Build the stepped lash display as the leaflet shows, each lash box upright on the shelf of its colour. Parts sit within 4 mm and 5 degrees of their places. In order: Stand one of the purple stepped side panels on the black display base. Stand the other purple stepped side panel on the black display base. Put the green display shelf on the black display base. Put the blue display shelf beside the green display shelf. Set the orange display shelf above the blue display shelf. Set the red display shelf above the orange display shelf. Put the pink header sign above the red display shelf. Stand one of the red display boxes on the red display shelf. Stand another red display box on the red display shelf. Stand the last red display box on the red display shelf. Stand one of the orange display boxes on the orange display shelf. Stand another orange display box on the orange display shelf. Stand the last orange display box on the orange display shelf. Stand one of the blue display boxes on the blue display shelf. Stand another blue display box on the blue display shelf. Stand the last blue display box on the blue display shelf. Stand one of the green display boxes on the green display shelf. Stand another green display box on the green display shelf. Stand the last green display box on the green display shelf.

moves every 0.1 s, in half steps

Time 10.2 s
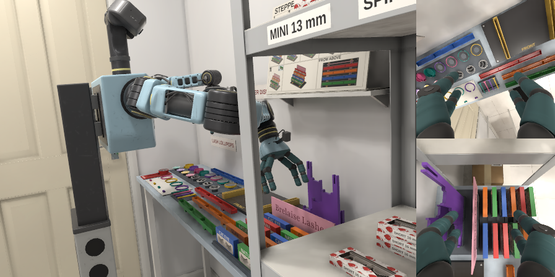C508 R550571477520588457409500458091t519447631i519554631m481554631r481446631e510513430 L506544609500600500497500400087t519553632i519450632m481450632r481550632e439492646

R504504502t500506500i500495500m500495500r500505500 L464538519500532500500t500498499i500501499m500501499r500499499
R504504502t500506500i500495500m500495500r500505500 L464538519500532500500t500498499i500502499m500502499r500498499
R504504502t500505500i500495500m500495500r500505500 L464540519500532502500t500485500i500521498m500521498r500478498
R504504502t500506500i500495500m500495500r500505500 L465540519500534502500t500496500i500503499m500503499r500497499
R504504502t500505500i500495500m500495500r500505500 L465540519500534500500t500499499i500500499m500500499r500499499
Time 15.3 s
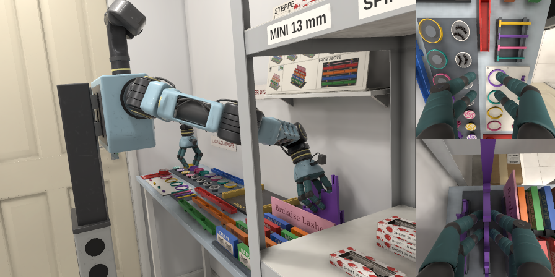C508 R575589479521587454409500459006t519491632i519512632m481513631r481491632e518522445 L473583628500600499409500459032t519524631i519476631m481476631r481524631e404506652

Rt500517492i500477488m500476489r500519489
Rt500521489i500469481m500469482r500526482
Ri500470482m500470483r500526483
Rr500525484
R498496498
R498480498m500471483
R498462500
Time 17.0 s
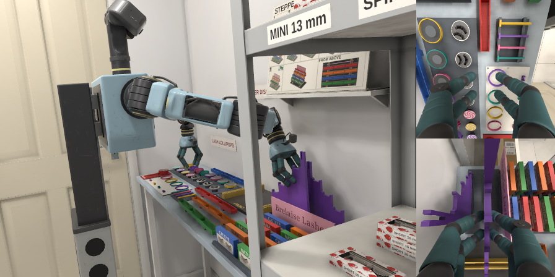C508 R561577509522586454409500458001t519493631i519511631m481510631r481493631e525521462 L473583628500600500409500459032t519524631i519476631m481476631r481524631e404506652

R451494607500474498500e517472581
R458494594500464498500e510482567
R465496583500456498500t500518490r500526484
R468496575500454498500
R472494573500454498500
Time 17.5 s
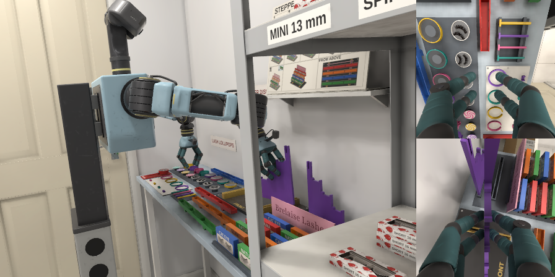C508 R553577530534585461423501436001t519493631i519511631m481510631r481493631e528517477 L473583628500600499409500459032t519524631i519476631m481476631r481524631e404506652

R472494571500454498500
R472496571500454496500
R472496571500454496500
R472494571502452496500
R472494571500452498500
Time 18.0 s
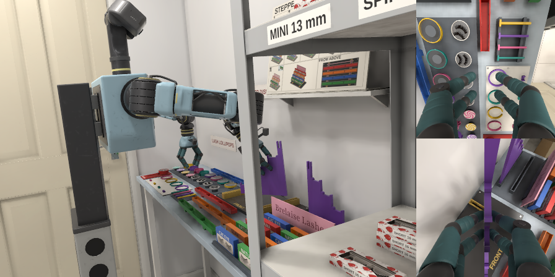C508 R548576547547584474450502414001t519493631i519511631m481510631r481493631e527516486 L473583628500600499409500459032t519524631i519476631m481476631r481524631e404506652

R472494571500452498500
R472496571500454498500
R472496569500454498500
R472496569500454498500
R474494568500454496500
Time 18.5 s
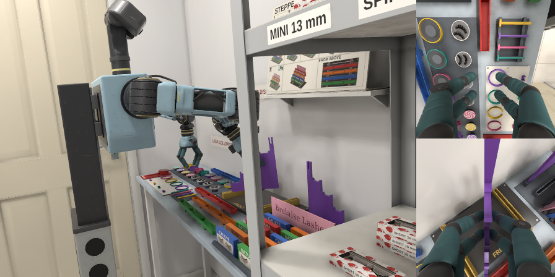C508 R543576563554583491483501402001t519493631i519511631m481510631r481493631e526514494 L473583628500600499409500459032t519524631i519476631m481476631r481524631e404506652

R474494568502454496500
R474494570502454496500
R472494569500454498500
R474494568500452498500
R474494568500454498500
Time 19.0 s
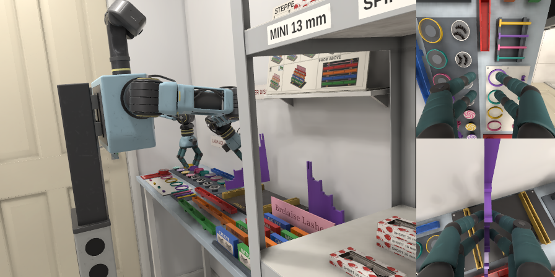C508 R537575579556582510517501401001t519493631i519511631m481510631r481493631e524513501 L473583628500600499409500459032t519524631i519476631m481476631r481524631e404506652

R477500562502458498500
R481504554502464498500
R485514535502474498500
R491518517
hold
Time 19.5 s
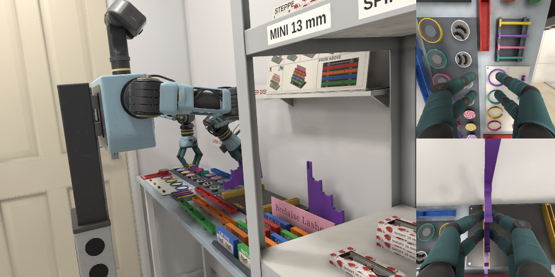C508 R534577591553581524540500408001t519493631i519511631m481510631r481493631e522514505 L473583628500600499409500459032t519524631i519476631m481476631r481524631e404506652

Rt500518491i500470482r500526483
R500500496
hold
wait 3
R499498494
hold
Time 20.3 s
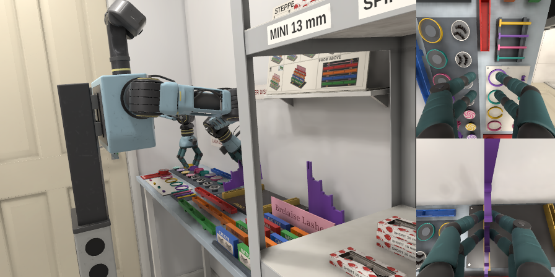C508 R534578591553581524540500409002t519493631i519511631m481510631r481493631e522514505 L473583628500600499409500459032t519524631i519476631m481476631r481524631e404506652

hold
hold
hold
R498500498498500500500
R498504500494500499500
R496508500492498499500
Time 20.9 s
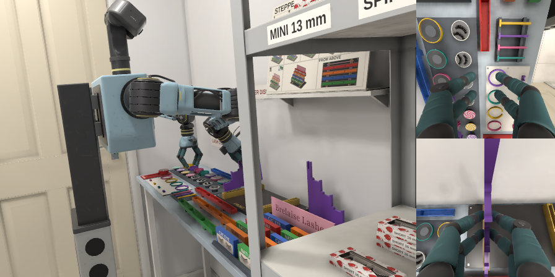C508 R534578591553582522540499409002t519493631i519511631m481510631r481493631e521514505 L473583628500600499409500459032t519524631i519476631m481476631r481524631e404506652

R496510498
R496510496498500498500
R496512494t500517492i500469481
R496512494
R494512495500500502500
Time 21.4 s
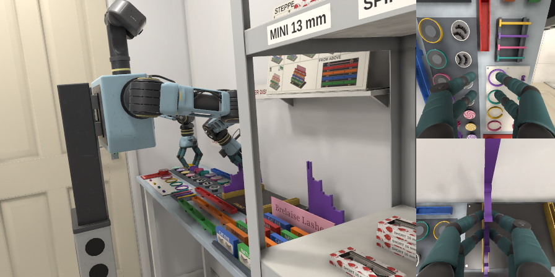C508 R533581591554582521541497409002t519493631i519511631m481510631r481492631e520515507 L473583628500600499409500459032t519524631i519476631m481476631r481524631e404506652

R494510495
R498510496498500504500
R500510498498500504500
R502510498499500506500
R502510498497500506500
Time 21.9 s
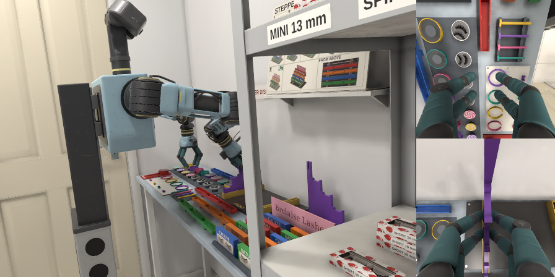C508 R533584591552583520541497409001t519493631i519511631m481510631r481492631e520517507 L473583628500600499409500459032t519524631i519476631m481476631r481524631e404506652

R504510500497500506500
R504510500497500506500
R506508499497500506500
R506508499497500506500
R506506499499500506500
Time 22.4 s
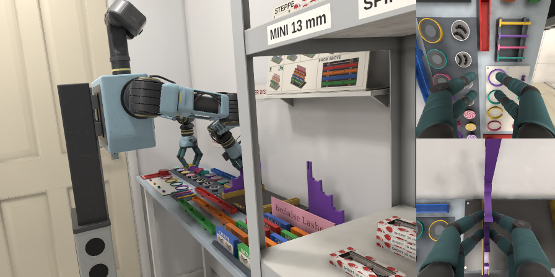C508 R535587591548586518541497409002t519493631i519511631m481510631r481492631e519518508 L473583628500600499409500459032t519524631i519476631m481476631r481524631e404506652

hold
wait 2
Rt500514494i500475486m500477488r500522487
Rt500506498i500490496m500491496r500509496
R498496496t500499500i500501500m500501500r500499500
R496494496
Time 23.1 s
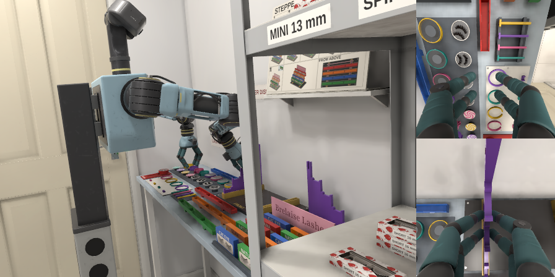C508 R535587591546587518541497409005t519491632i519512632m481512631r481491631e519518508 L473583628500600499409500459032t519524631i519476631m481476631r481524631e404506652

R494488495t500497500i500502500m500502500r500498500
R490480495t500500499i500499499m500499499r500500499
R479462490t500493499i500505499m500506499r500494499
R470444482t500490500i500509500m500509500r500490500
R467428469500504504500t500491500i500508500r500491500
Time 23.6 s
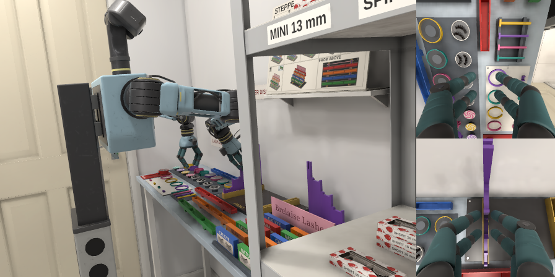C508 R531580590547587519541497409019t519483631i519518631m481518631r481484631e521515507 L473583628500600499409500459032t519524631i519476631m481476631r481524631e404506652

R472428452503512510500i500504500m500504500
R494448432505522516500r500498500
R517474414508530523500
R534492405508536527500
R540500400509538529500
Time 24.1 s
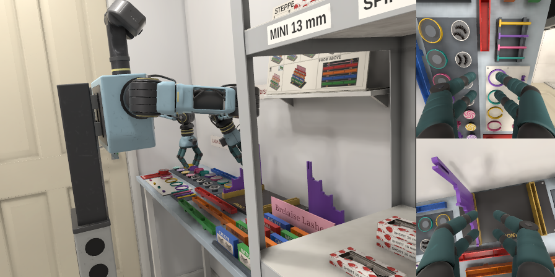C508 R532572574537591516523507403024t519480631i519520631m481520631r481480631e526512493 L473583628500600499409500459032t519524631i519476631m481476631r481524631e404506652

R542502400511538529500
R540502400510538527500
R540502400510538527500
R540502400508538527500
R542502402511538529500
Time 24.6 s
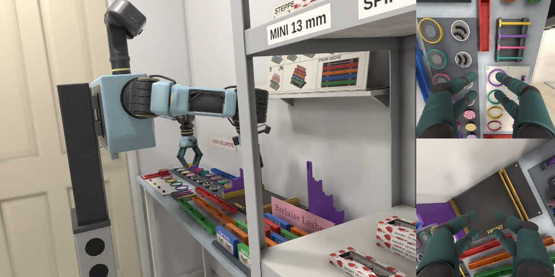C508 R540573553522596515493517402024t519480631i519520631m481520631r481480631e528513471 L473583628500600499409500459032t519524631i519476631m481476631r481524631e404506652

R540504402511536529500
R540502402511536529500
R540502402510536527500
R540502402510538527500
R540502402510538527500
